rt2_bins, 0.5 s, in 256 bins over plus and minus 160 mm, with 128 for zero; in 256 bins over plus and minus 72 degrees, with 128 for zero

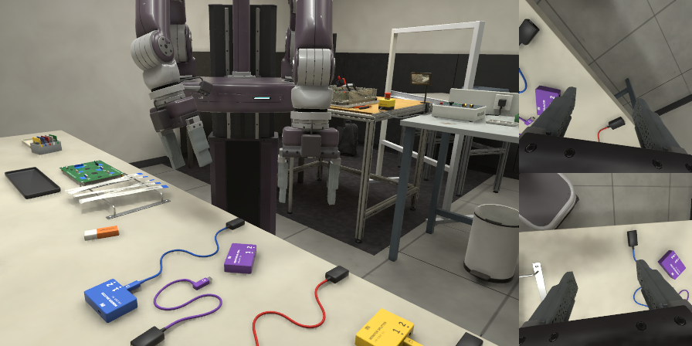R 435 -69 127, 6 29 -96, 61 75 26, 80. L 534 164 93, 12 -1 -99, 4 100 -1, 77. Camera 1164 95 344, -95 -3 -31, -3 100 1

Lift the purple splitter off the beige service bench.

0 156 156 115 156 161 71 68 176 68 117 128 118 124 69
